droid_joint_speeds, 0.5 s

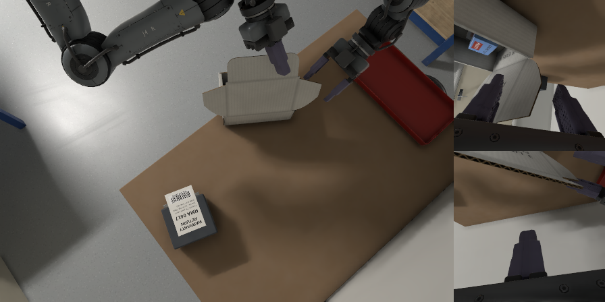R joints 39 15 -60 111 12 -97 52, 543 -7 301, 71 -4 -71, 5 100 0, 0. L joints 64 24 -75 43 -64 33 12, 602 106 148, -4 -79 -62, 100 -5 1, 70. Torso joints 571. Base. Camera 720 -323 939, -18 16 -97, 65 76 0

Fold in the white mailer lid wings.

[0.00, 0.00, 0.00, 0.00, 0.00, 0.00, 0.00, 1.00, 0.12, -0.11, -0.25, -0.20, -0.03, 0.28, -0.26, 0.26, 0.000, 0.000, 0.000, 0.000]
